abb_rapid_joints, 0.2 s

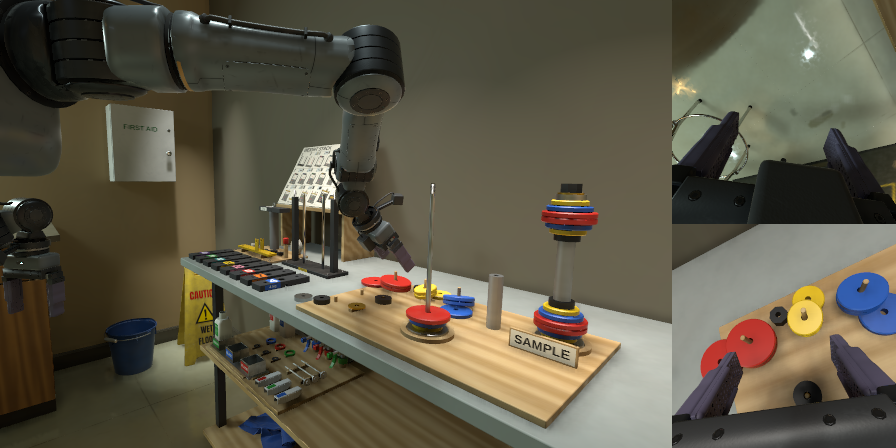R joints 95 76 -119 93 -43 -37 -25, 528 -618 116, 46 -49 -74, -80 -59 -11, 94. L joints -21 7 -18 131 -1 -109 20, 278 160 23, 0 0 -100, 0 -100 0, 94. Torso joints 485. Base. Camera -391 -611 309, 98 15 -12, 16 -99 1
T_ROB_R: MoveAbsJ [94.6,76.4,-118.9,93.1,-43.1,-36.9,-25.4], vmax, fine, tool0;
T_ROB_R: g_MoveTo 94.0;
T_ROB_L: MoveAbsJ [-21.0,7.1,-18.3,131.4,-0.8,-109.2,20.4], vmax, fine, tool0;
T_ROB_L: g_MoveTo 94.0;
Set_torso [484.7];
Set_base [0.0,0.0,0.0];

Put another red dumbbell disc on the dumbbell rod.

T_ROB_R: MoveAbsJ [91.6,67.6,-117.2,80.7,-42.7,-31.6,-23.6], vmax, fine, tool0;
T_ROB_L: MoveAbsJ [-21.1,7.0,-18.2,131.4,-0.8,-109.2,20.2], vmax, fine, tool0;
Set_base [-0.1,-0.1,0.0];
